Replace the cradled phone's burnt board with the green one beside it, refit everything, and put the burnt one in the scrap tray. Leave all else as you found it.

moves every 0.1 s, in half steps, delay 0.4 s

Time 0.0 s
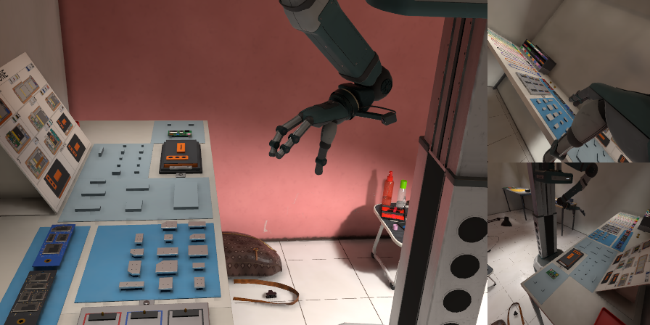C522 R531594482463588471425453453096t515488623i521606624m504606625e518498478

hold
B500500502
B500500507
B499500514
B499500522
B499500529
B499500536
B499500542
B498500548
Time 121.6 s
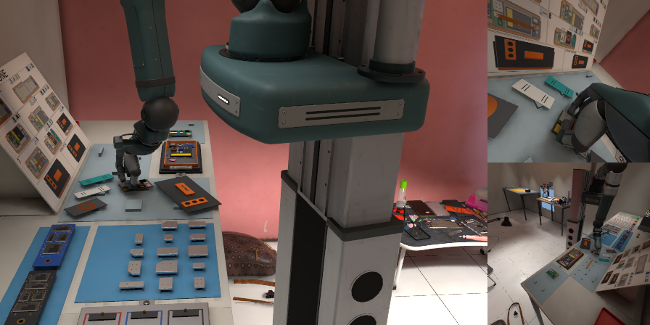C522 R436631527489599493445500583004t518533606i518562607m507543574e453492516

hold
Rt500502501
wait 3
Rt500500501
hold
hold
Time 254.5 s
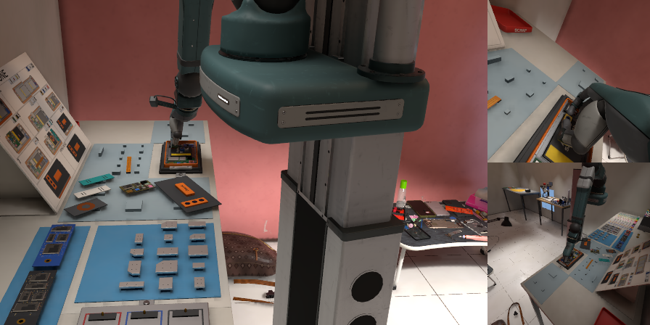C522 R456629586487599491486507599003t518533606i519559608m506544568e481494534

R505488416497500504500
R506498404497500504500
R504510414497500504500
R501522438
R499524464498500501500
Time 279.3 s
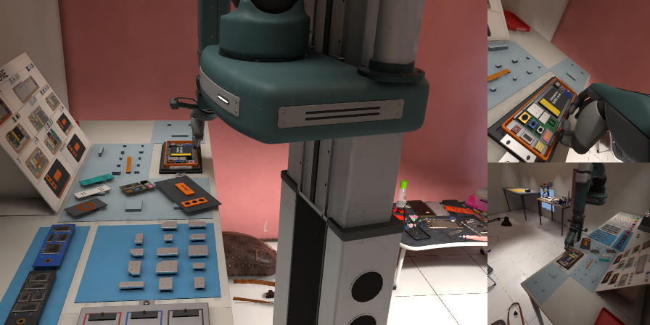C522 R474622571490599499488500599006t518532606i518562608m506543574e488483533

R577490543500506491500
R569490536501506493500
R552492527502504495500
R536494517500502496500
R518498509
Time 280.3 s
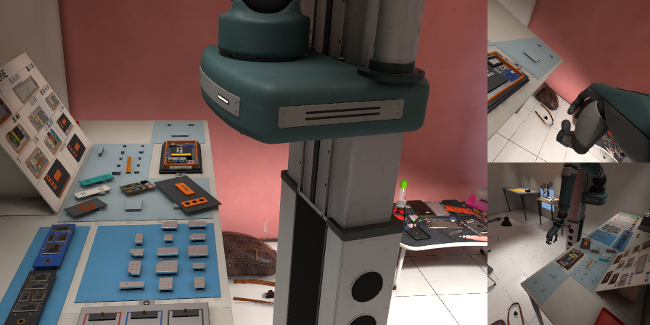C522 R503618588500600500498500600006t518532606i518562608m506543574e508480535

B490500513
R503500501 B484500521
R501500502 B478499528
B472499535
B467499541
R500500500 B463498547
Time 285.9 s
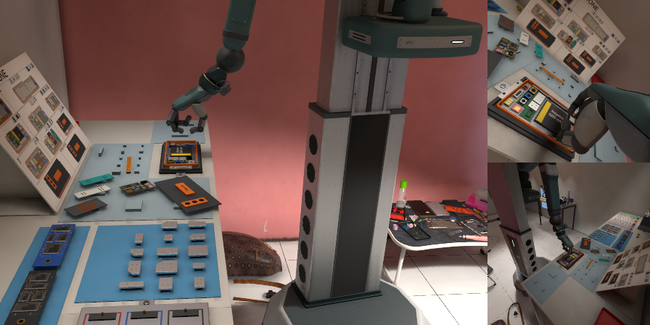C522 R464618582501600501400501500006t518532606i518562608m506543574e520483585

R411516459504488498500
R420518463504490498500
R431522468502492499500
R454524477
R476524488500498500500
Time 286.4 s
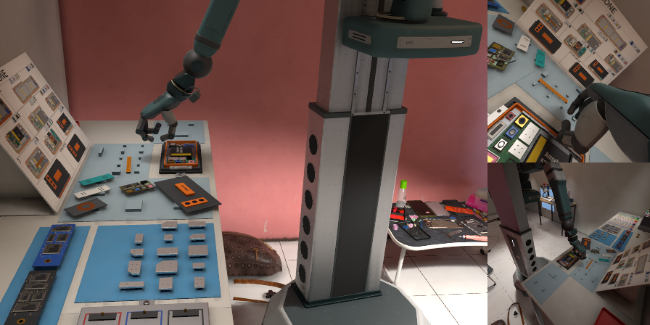C522 R442622573504600503401504490006t518532606i518562608m506543574e516496580

R491516496
hold
hold
hold
hold
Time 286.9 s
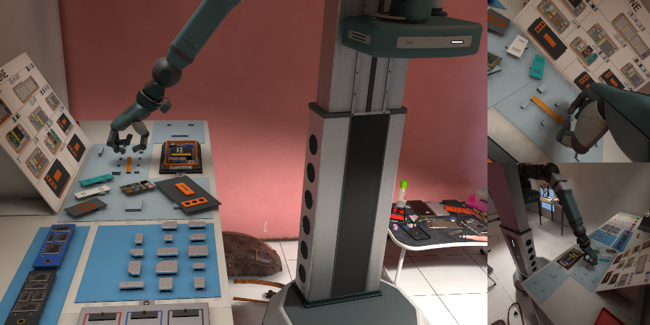C522 R429628567505600505401506485006t518532606i518562608m506543574e515510578

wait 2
R501512493501496502500
R501524488503494501500
R501528488503494501500
R502522495
R501512497
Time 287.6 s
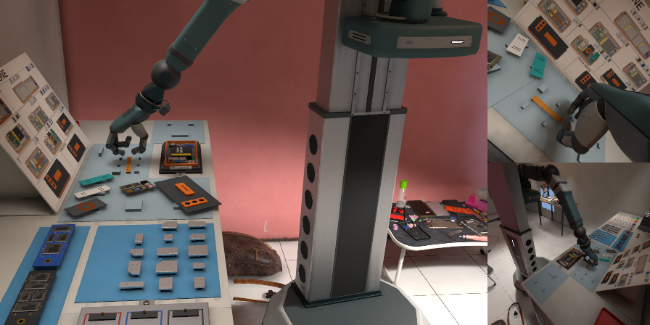C522 R429628567505600505401505485006t518532606i518562608m506543574e515511577

R500504500
hold
hold
Rt500505500i501495500
hold
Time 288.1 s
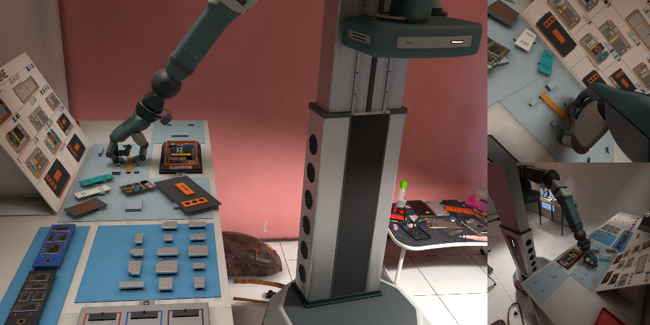C522 R429634565504600507402505482006t518532606i518562608m506543574e515515577

Ri501495500
Ri500495500
Rt500497499i500499499
Rt500500499i500498498m500501498
Rm501500497
Ri500497499m501500497
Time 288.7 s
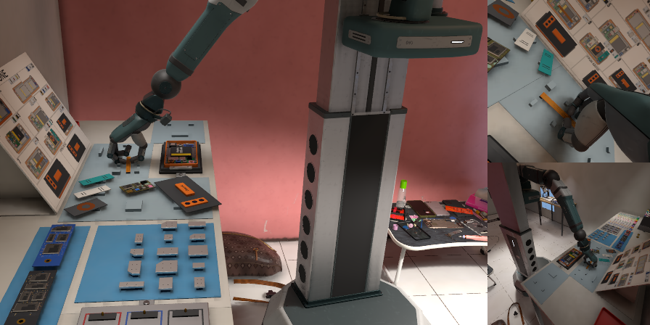C522 R429634565504600507402505482000t518536607i519557609m506543574e515515577

Rm500500497
Rt500502499m500500497
Rm500500497
R502494499m500500497
R503484501i500498499
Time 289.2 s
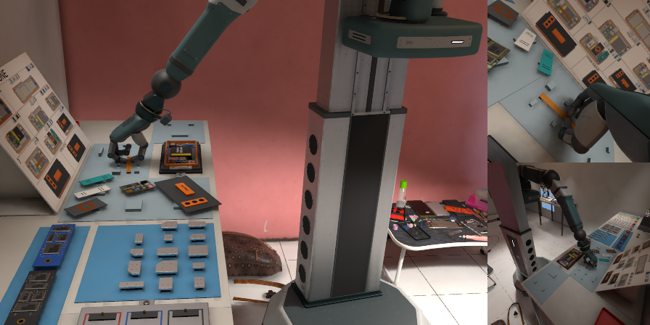C522 R429634565504600507402505482000t518535606i519556607m507543571e515515577

R510470506i500497499m500501498
R525456514
R543458522500502500500
R560472532502502499500
R570488538502504499500
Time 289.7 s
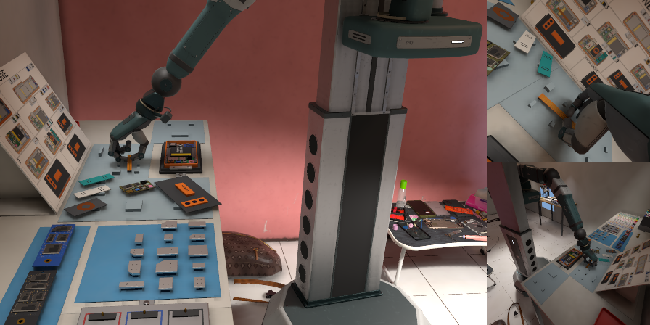C522 R430630565504600507402505482000t517535606i519555607m507544567e515511577

R572496539502504499500
R572500539502504499500
R572500539502504499500
R572504539502504499500
R572506537502504499500
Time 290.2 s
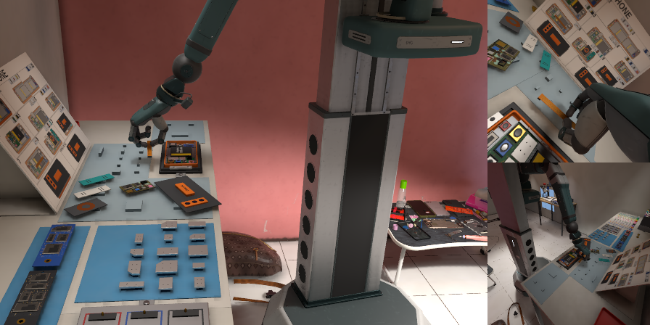C522 R445624573503600508401504484000t517535606i519555608m507544566e516494580

R558512533502504499500
R540520524
R523522513
R510512506
R504502503500502500500
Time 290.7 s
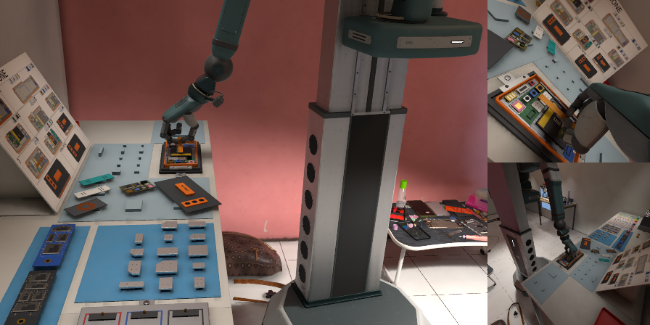C522 R463625583503600509401504488000t517535606i519555608m507544566e518488585

hold
R498500501500500500500
hold
hold
hold
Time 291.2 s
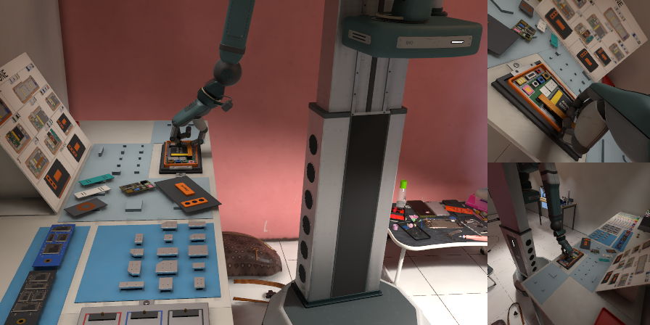C522 R466628584504600509401505489000t517535606i519555608m507544566e517489586

R500502500497502499500
R500504500497504499500
R499506503497506499500
R499506503496506500500
R500508500
R500508500
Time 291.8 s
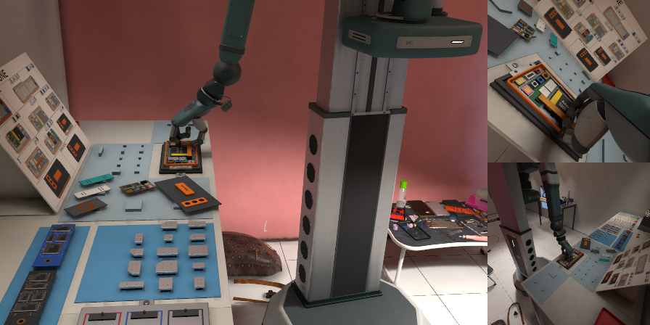C522 R466629584504600508401505490000t517535606i519555608m507544566e517490586

hold
hold
Ri500498499
Rt500501500i500499500
Rt500499500i500501500
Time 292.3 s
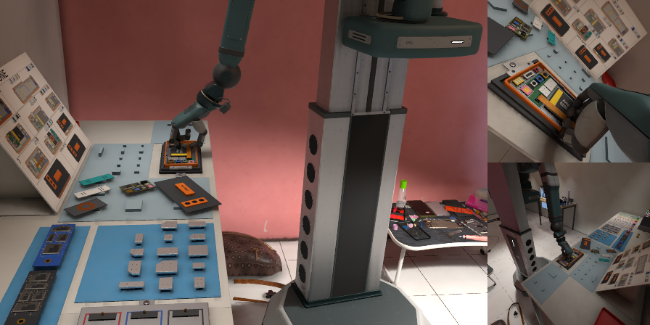C522 R466630585504600506400505493000t517535606i519555608m507544566e517491587

Rt500496501i500503500
Rt500495500i499505500
hold
hold
Rt500497501
R502502499
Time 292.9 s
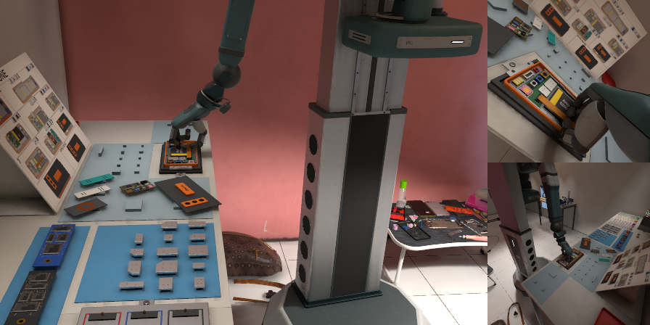C522 R466630585504600506400505493002t517534605i519557607m507544566e517491587

R504494498498502501500t500497502
R507484496496504502500t500497502
R511468494496508505500t500499501i500501500m500500501
R513460495492510506500t500502500i500502500m500499504
R513464495494510506500t500503500m500500506
R509474495496506505500m500500506
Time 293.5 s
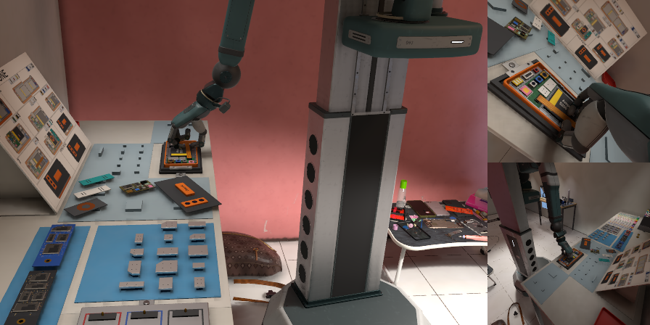C522 R466629584504600506400505494008t517530606i518560608m507544566e517490587

R505486497
R502496499498502501500
Rm500500501
R500500500
hold
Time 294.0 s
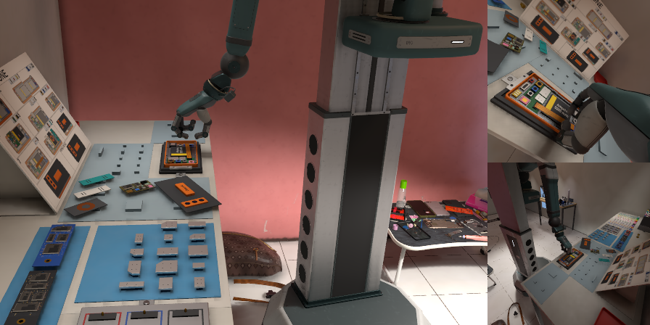C522 R469621583500600500400500501007t517532606i518562608m507544572e520483586

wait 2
Rt504502501i499503502m500500502
Rt524513502i498522510m499502517
Rt541530495i501553507m497526545
Rt542545482i506568491m497578544
Rt523553470i509555481m499605508
Rt500545470i508529482m501581483
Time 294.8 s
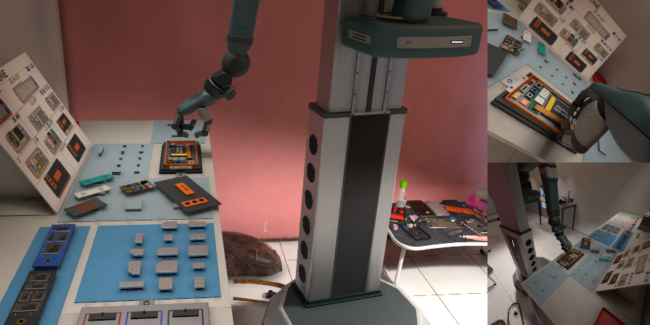C522 R469621583500600500400500501006t525535608i517568612m506543579e520483586

Rt488529480i505511491
Rt490512492i501500501m500508493
Rt496496504i494478519m499480514
Rt495479512i491445530m499432520
Rt485464513i492419522m501401488
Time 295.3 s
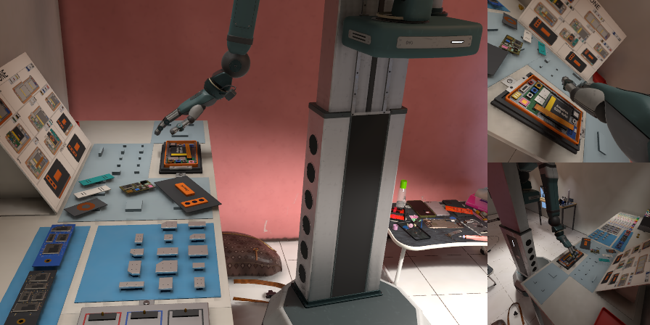C522 R469621583500600500400500501031t562600576i526642599m504650605e520483586

Rt473456503i497430507m503420458
Rt471462497i501459497m502461456
Rt481476494i501486497m501491478
Rt490488497i500496499m500498493
Rt496497497i500496499m500500494
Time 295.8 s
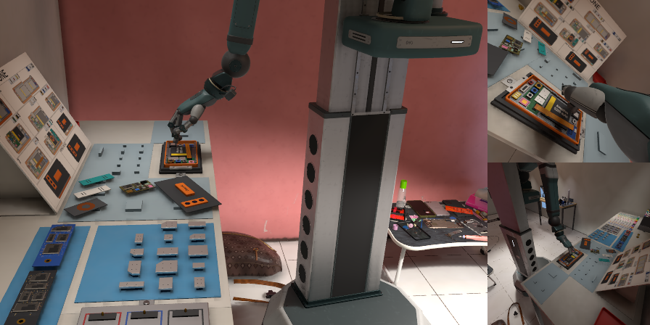C522 R469621583500600500400500501000t543570587i516564628m505552601e520483586

R499500503499502503500t498498499i500498500
R499502507499504507500t499499499i500498499
R497504515498508517500t499499499
R494506523496512527500
R493508529495514534500t499500499
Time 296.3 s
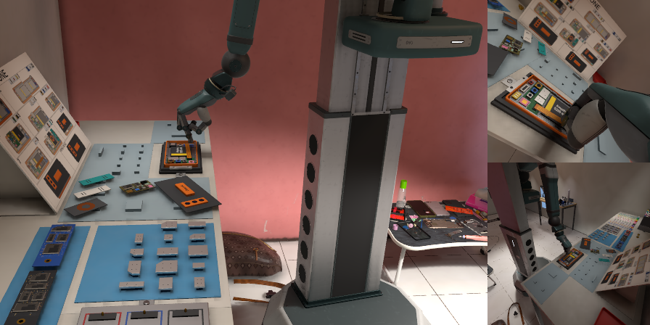C522 R469621583499600500400499502000t523545582i517549625m506544575e520483586

R492510531494514535500
R494512528495512530500
R496518518497508520500i500502501
R498518510499504512500
R500514504
